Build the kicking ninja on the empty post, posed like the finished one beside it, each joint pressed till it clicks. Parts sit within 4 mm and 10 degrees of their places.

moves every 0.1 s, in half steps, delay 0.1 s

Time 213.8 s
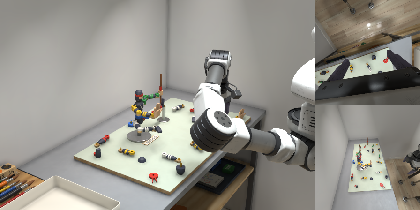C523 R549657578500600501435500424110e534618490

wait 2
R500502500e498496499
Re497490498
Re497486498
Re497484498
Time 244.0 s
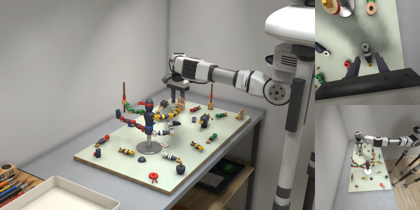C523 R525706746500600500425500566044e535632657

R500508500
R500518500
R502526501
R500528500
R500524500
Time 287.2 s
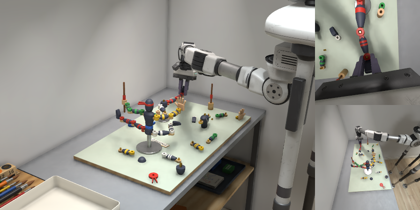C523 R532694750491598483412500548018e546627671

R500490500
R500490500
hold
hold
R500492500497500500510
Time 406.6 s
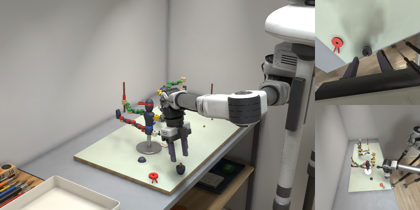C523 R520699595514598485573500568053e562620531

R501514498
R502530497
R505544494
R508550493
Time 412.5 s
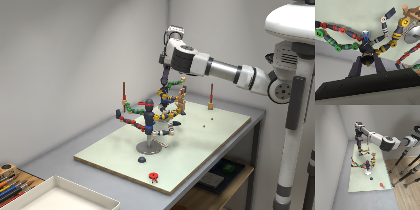C523 R506666715479598500501500400034e523612624

R500516500
R500518500
hold
hold
R498520499
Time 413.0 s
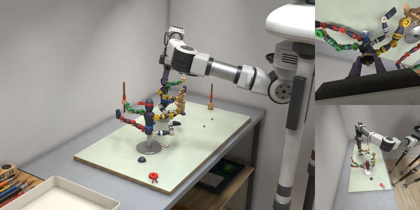C523 R507666715478598500501501400033e523612624

hold
R498522499
hold
R500524500
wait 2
R497516500498500496500
R498506499
R500492500
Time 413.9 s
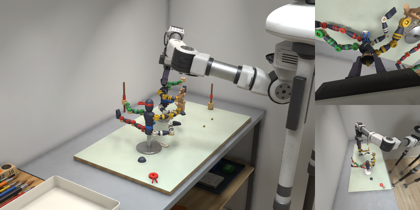C523 R506666715479598500501500400034e523612624

R501480498
R503474500e503492500
R503478500e502496501
hold
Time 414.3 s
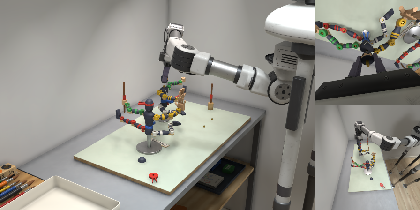C523 R507662715480598500501500400033e524611624

hold
R501500498
hold
R500500500
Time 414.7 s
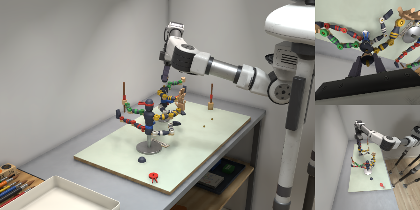C523 R507661714480598499501500400033e524611624

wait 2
R499510502
R499518502500500503500
R499520502
R500516500
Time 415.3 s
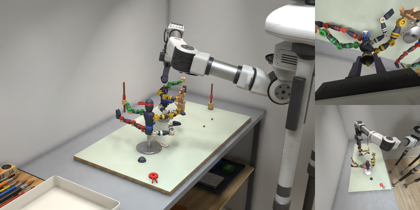C523 R507664715479598500501500400033e523612624

R500514500
R500514500
R500514500
R500518500
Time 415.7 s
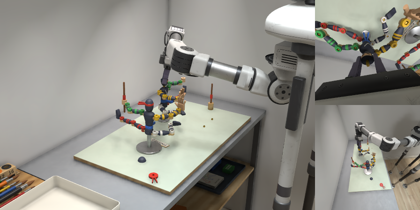C523 R507666715478598500502500400033e523612624

R499520502
hold
hold
R500506500
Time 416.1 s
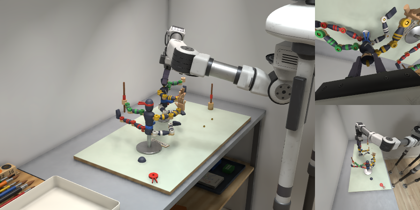C523 R507666715477597500502500400033e523613625

R500492500
R500480500500500497500
R502470497
R502480497
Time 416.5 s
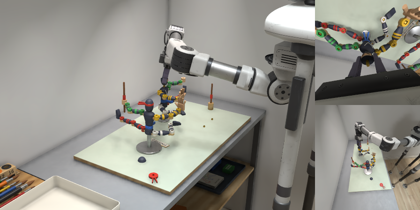C523 R507663715479598500502500400033e524611624

hold
R500500500
hold
R500498500
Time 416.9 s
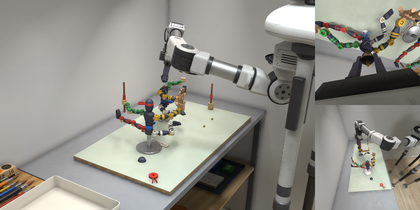C523 R507662715479598500502500400033e524610624

hold
hold
hold
R499510502
R499518502
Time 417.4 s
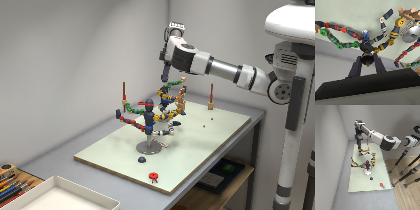C523 R507661715479598500502500400033e524611624

R499520502
R499516502500502500500
R500514500
R500514500
